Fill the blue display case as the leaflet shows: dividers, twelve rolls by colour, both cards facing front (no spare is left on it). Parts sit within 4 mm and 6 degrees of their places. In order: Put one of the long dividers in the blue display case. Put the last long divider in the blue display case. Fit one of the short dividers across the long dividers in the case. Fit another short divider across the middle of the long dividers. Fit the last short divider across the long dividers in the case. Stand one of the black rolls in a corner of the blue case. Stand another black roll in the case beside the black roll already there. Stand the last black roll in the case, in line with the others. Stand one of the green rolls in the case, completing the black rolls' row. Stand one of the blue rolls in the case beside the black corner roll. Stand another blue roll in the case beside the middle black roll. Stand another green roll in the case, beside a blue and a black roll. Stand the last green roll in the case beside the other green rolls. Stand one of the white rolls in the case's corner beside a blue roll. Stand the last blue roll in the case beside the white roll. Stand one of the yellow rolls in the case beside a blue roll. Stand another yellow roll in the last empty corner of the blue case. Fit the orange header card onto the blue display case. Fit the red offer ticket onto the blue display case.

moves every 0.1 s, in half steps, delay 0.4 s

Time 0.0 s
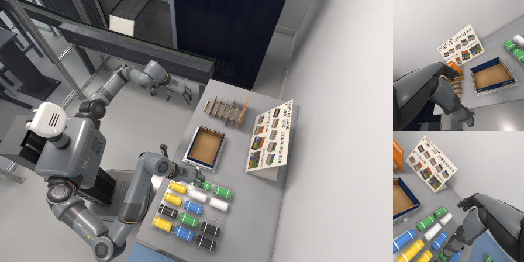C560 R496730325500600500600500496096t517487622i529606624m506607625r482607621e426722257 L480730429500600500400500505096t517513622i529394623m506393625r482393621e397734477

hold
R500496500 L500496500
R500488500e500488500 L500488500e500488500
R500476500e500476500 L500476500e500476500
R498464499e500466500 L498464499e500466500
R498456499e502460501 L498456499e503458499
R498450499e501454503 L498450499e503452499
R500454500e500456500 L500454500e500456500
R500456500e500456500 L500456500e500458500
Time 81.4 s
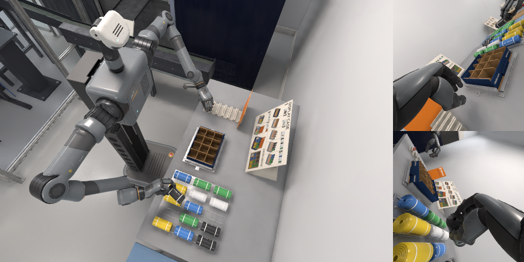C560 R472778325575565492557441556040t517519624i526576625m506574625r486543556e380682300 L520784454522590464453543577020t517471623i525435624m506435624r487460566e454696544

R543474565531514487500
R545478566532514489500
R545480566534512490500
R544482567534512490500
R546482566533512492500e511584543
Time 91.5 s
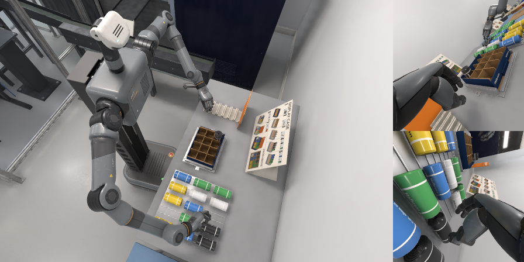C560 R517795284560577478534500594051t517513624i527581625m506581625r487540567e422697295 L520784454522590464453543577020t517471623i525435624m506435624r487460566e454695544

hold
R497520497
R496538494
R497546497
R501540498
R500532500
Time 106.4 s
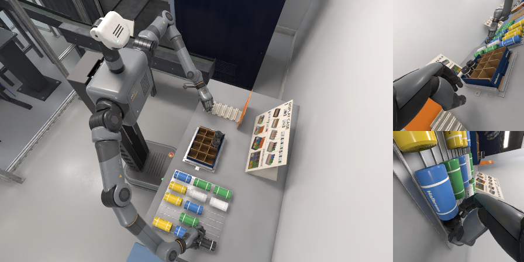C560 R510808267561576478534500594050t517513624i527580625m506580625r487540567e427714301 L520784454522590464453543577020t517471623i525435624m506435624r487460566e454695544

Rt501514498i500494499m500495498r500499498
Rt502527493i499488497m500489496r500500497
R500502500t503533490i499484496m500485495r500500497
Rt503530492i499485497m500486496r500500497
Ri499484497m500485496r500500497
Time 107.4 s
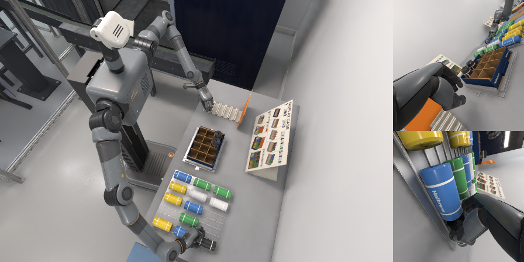C560 R510809267561576478534500594041t516518623i526576624m506575624r487540562e428717303 L520784454522590463453543577020t517471623i525435624m506435624r487460566e454695544

R498448514519512480500r500501498
R498450521525514476500
R499454528527516476500e463482489
R500456532527516476500r500502499
R500458537527516476500
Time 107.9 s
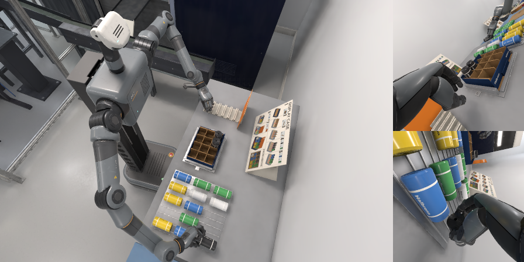C560 R510800268564574480538491592040t517518624i526575624m506575624r487540558e423710298 L520784454522590464453543577020t517471623i525435624m506435624r487460566e454695544

R500462541529514477500
R503462546528514479500
R503462551530514480500
R503464555530516480500
R504468560529516482500
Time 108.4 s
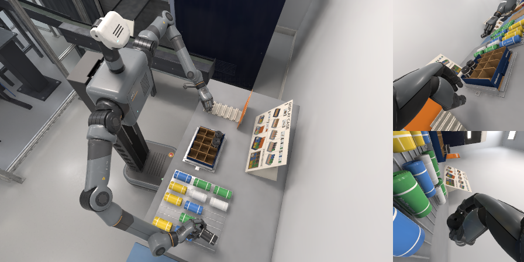C560 R511787277577563487546460579040t517518624i526575624m506575624r486543556e411705296 L520784454522591464453543577020t517471623i525435624m506435624r487460566e454695544

R505470562530514484500
R504470564532514485500e484502502
R505470567534514486500
R506472569533512488500
R505476573533512488500
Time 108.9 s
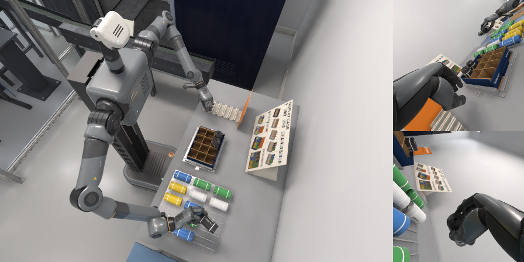C560 R512777292585552491547432556040t517518624i526575624m506575624r486543556e403704296 L520784454522590463453543577020t517471623i525435624m506435624r487460566e454695544

R507476574535514488500
R507478574534514490500
R508480575533512492500
R508482577535510495500e498534514
R508484577536512495500e501538518
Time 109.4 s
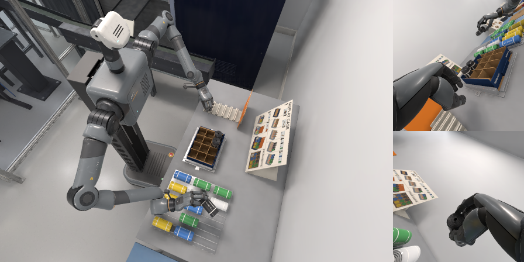C560 R514769311590543495543413524040t517518624i526575624m506575624r486543556e398707298 L520784454522590464453543577020t517471623i525435624m506435624r487460566e454695544

R508486575536512497500e502544522
R508488575536510497500e502548527
R508488575535510499500e505550530
R509490573536510502500e507550531
R510492571535510504500e510550534
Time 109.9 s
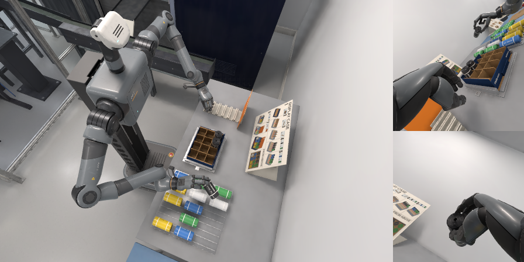C560 R516764331592540497539409488040t517518624i526575624m506575624r486543556e396716302 L520784454522590464453543577020t517471623i525435624m506435624r487460566e454695544

R511494569537510504500e512550539
R510498567536510506500e516548541
R510500565535510510500
R511500563535508510500
R511502558534508512500
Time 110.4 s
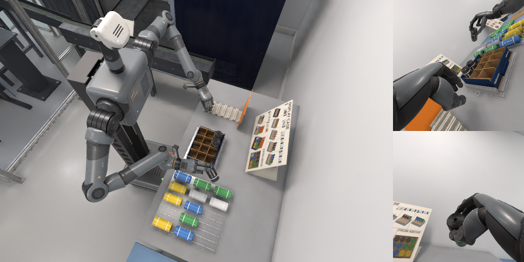C560 R518762351591541501537419454040t517518624i526575624m506575624r486543556e397730311 L520784454522590464453543577020t517471623i525435624m506435624r487460566e454695544

R510506556534508516500
R512508550534510518500
R512510546532510517500
R511512541531508519500t505534489m500484495
R513512538530506521500
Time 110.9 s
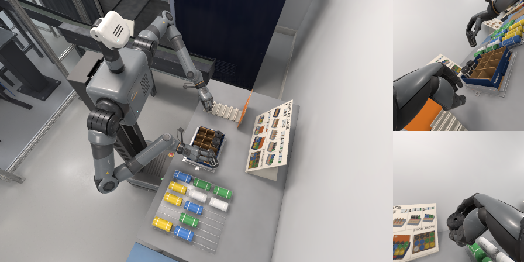C560 R521763368587549508538444427040t517518624i526575624m506575624r486543556e402743323 L520784454522590464453543577020t517471623i525435624m506435624r487460566e454695544

R512516533530506523500
R511520526529508525500
R511522520526506521500
R514524514521504517500
R510526508514504512500
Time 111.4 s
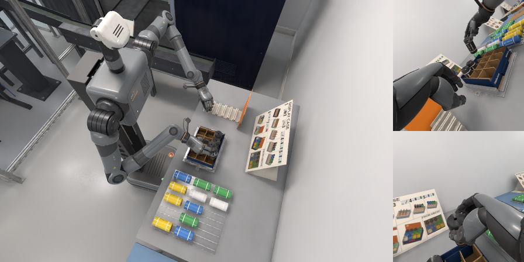C560 R524767381578560518539476411040t517519623i526575624m506575624r486543556e408751335 L520784454522590464453543577020t517471623i525435624m506435624r487460566e454695544

R503524503506502507500
R500516500
R498510499
R498506499
hold
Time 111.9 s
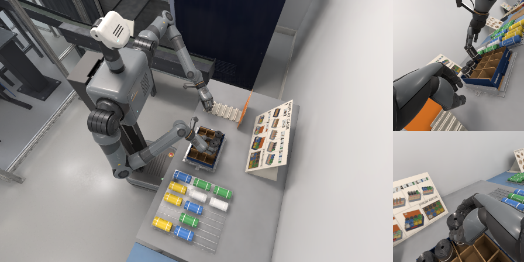C560 R527774385568568527536500407040t518519623i526575624m506575624r486543556e413754343 L520784454522590464453543577020t517471623i525435624m506435624r487460566e454695544

hold
hold
R503504503501500498500
R507510505
R507512505
R501514503
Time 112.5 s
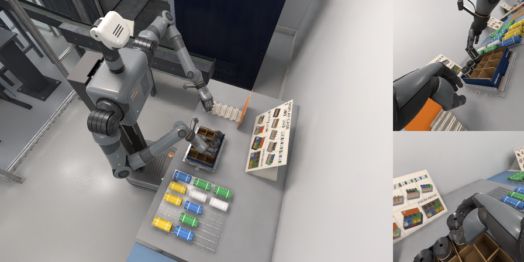C560 R527776385568569527537500407040t518519623i526575624m506575624r486543556e413754343 L520784454522590464453543577020t517471623i525435624m506435624r487460566e454695544

R498520499
R498526499
R498536499
R496544498
R496540498
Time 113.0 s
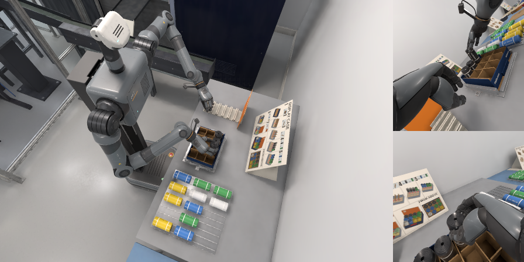C560 R528779386568568527537500407040t518519623i526575624m506575624r486543556e413754344 L520784454522590463453543577020t517471623i525435624m506435624r487460566e454695544

R498532499t502526494i499487498m500488497
R499522502t501509498i500495499m500496499
R500514500t500499500i500501500m500501500
R500506500t500499500i500501500m500501500
Rt500499500i500501500m500501500
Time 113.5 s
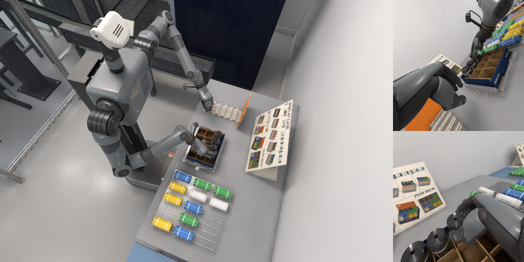C560 R527789386568568527537500407040t518519623i526575624m506575624r486543556e412755345 L520784454522590464453543577020t517471623i525435624m506435624r487460566e454695544

hold
hold
R498502499t500501500i500499500r500498505
Rr500499502
R500496500t500499500i500501500r500501499
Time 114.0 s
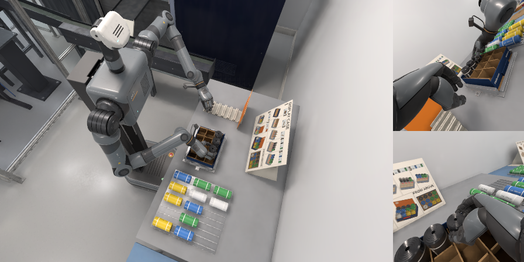C560 R528793386568568527537500407045t517516624i526578625m506577625r486543556e412755345 L520784454522590464453543577020t517471623i525435624m506435624r487460566e454695544

R501488498t500498500i500502500m500502500
R499472497497498497500t500497500i500503500m500503500r500501498
R497458497494494493500i500502500
R496456494488488487500r500499501
R495460491482482480500r500498505e489484457
R494464489479478478500r500497506
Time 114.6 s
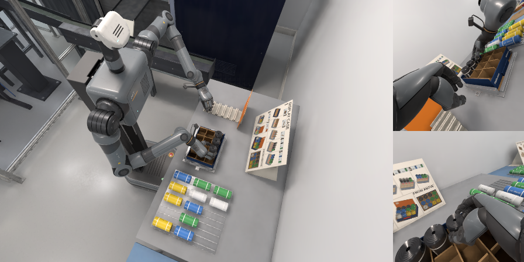C560 R527792386568568527537500407047t517515623i526578625m506577625r486543557e412755345 L520784454522590463453543577020t517471623i525435624m506435624r487460566e454695544

R493468486476478479500t500501500r500498507
R491470485473480481500r500499505
R491472485473480482500r500500504
R490476483472480484500
R489478478471480486500
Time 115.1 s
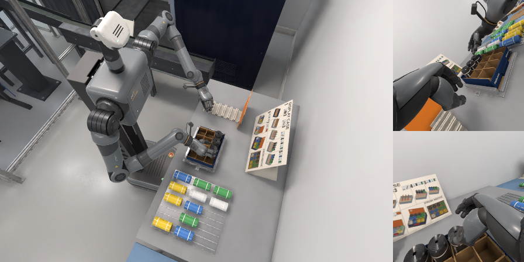C560 R527780384574562528547482414051t517513624i527580625m506580625r487541560e409751336 L520784454522590463453543577020t517471623i525435624m506435624r487460566e454695544

R488482478470480488500r500500501
R488484476470480488500
R488486476470482490500
R486488475467482491500
R485490472467482491500
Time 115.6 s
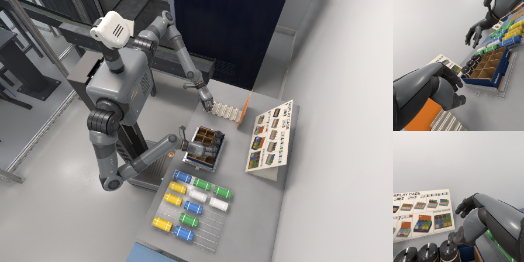C560 R524773379578557527557453433050t517513624i527580625m506580625r487540566e406744324 L520784454522590463453543577020t517471623i525435624m506435624r487460566e454695544

R485494472468484493500
R485496472467484495500
R485498472467484495500
R486500471467484497500
R484502470467484497500
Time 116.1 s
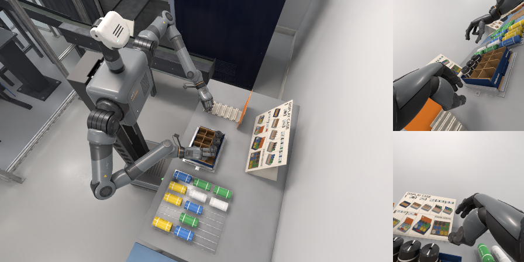C560 R520769372578557524562431462050t517513624i527580625m506580625r487540567e403734313 L520784454522590463453543577020t517471623i525435624m506435624r487460566e454695544

R484504470466482499500
R485508472465482501500
R485508472465484501500
R485510472467484502500
R485512472466484504500
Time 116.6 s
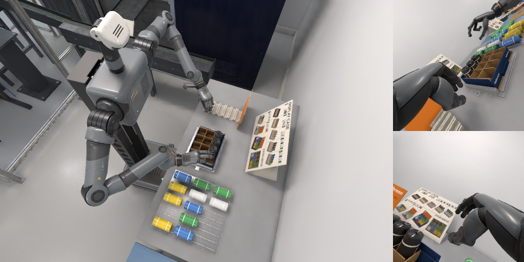C560 R516769364577561517562422495050t517513624i527580625m506580625r487540567e400723305 L520784454522590463453543577020t517471623i525435624m506435624r487460566e454695544

R485514472466484504500
R486516475468482504500
R486518475467482506500
R488518476467482508500
R489520478467482508500
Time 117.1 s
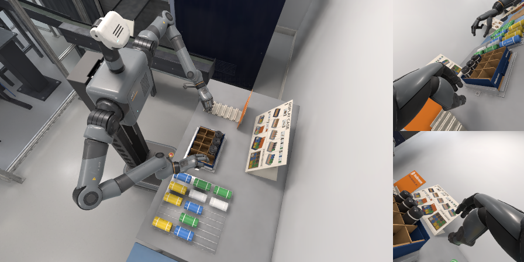C560 R512772356574566508561427531050t517513624i527580625m506580625r487540567e400711299 L520784454522590463453543577020t517471623i525435624m506435624r487460566e454695544

R489522478468482509500
R489522480468482509500
R490524483468482509500
R492526484468482509500
R493526486470482509500
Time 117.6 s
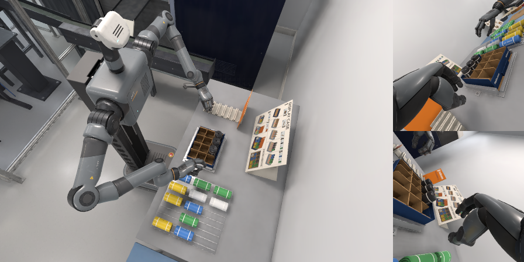C560 R508777349570571499557445561050t517513624i527580625m506580625r487540567e401701296 L520784454522590464453543577020t517471623i525435624m506435624r487460566e454695544

R496528490469482511500
R497530492469480511500
R498530495469480511500
R497530497474484511500
R498530495479488509500
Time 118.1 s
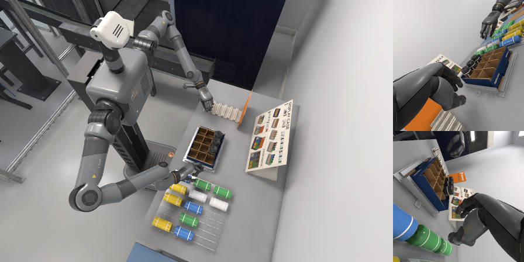C560 R506784344565575488548471583050t517513624i527580625m506580625r487540567e408694294 L520784454522590464453543577020t517471623i525435624m506435624r487460566e454695544

R497528497
R498522499497498501500e518506503
R497514501
R500506500
R500504500
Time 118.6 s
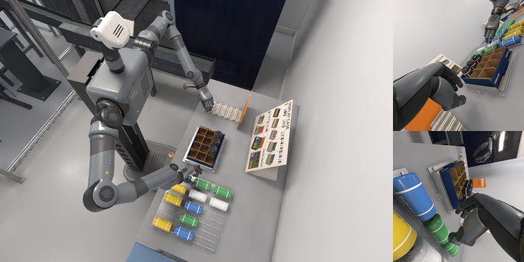C560 R505793342561576479535498594050t517513624i527580625m506580625r487540567e424686294 L520784454522591464453543577020t517471623i525435624m506435624r487460566e454695544

hold
hold
hold
R504518495499502502500
R507536492
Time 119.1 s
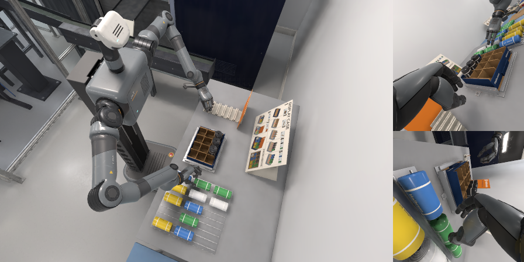C560 R505796342561576478534500594050t517513624i527580625m506580625r487540567e427688294 L520784454522590464453543577020t517471623i525435624m506435624r487460566e454695544

R504542495500502500500
R501540498
R500532500
R497524501
R499516502t500505500i500498500m500498500r500500499
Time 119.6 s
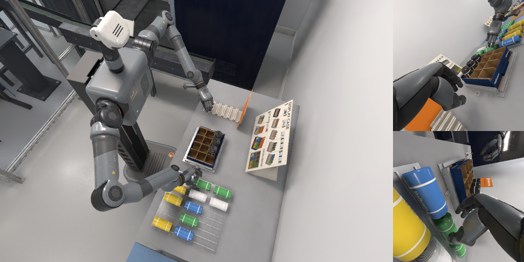C560 R506802341560577478535500594050t517513624i527580625m506580625r487540567e428691295 L520784454522590464453543577020t517471623i525435624m506435624r487460566e454695544

R500510500t500502500r500499500
R500506500t500505500i500495500m500495500r500500501
R500504500t500499500i500495500m500495500r500500501
R500502500i500495500m500495500
Rt501512498i500495499m500495498r500500498
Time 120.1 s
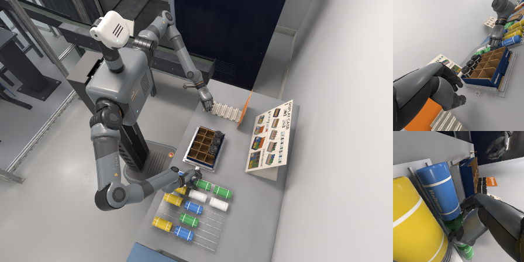C560 R506809341560577477535500594048t517515624i527579625m506579625r487540566e428698296 L520784454522590464453543577020t517471623i525435624m506435624r487460566e454695544

Rt502527494i499491498m500491497r500500497
Rt503537490i499487497m500487496
Rt503533491i499486497m500486496r500500497
R500492500t504534490i499483496m500483495r500500497
R500480500r500500497
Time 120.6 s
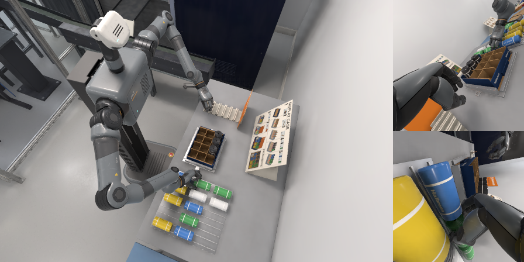C560 R506809341560577477535500594043t517516623i526575624m506575624r487540566e428699296 L520784454522590463453543577020t517471623i525435624m506435624r487460566e454695544

R501462503504506500500r500500497
R501448503508512497500
R500444504513520495500r500500497
R502444505520526493500
R501448507523528492500
